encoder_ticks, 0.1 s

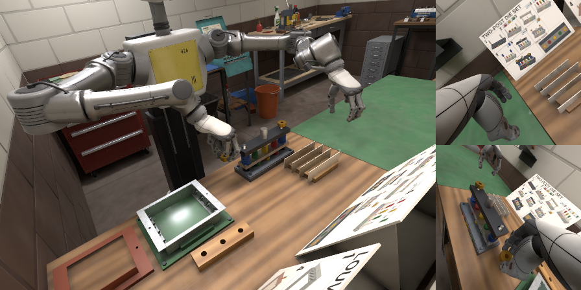R joints 76 62 -72 117 -116 58 -134, 547 -99 106, 0 0 -100, 84 55 0, 20, tips 15 30 134, 25 66 136, 6 67 135, -11 45 63. L joints 53 70 -51 114 55 -67 52, 677 321 133, 0 0 -100, -99 11 0, 60, tips 12 -13 134, 25 -88 136, 7 -89 135, -11 -43 71. Torso joints 710. Base. Camera 1066 -433 534, -73 44 -53, 58 80 -13
2907,2749,1234,3378,732,2704,521,20,15,30,134,25,66,136,6,67,135,-11,45,63,2646,2849,1469,3348,2675,1285,2642,60,12,-13,134,25,-88,136,7,-89,135,-11,-43,71,710,0,0,2048

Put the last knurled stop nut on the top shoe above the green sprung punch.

2950,2721,1242,3305,834,2681,382,6,19,63,120,22,46,128,6,52,128,-11,46,61,2646,2850,1469,3348,2675,1285,2642,60,13,-13,134,25,-88,136,7,-89,135,-11,-43,71,710,0,0,2048
